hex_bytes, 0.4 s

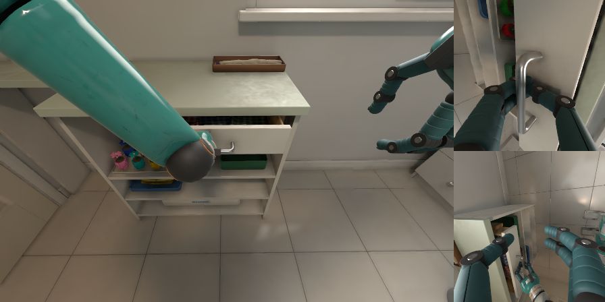R 245 150 217, 1 94 35, -1 35 -94, 49, tips 0 -34 146, 12 33 147, -12 33 146. L -54 337 365, 1 62 79, 2 -79 62, 0, tips 0 1 142, 12 -3 145, -12 -3 145. Base. Head 0 44. Camera 1046, 0 69 72, 100 0 0

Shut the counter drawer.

8008008008008008009A18008008008008008008008008008028C49057A880A7FEFFF80084181B8007BB8228007CB81A800800800800800
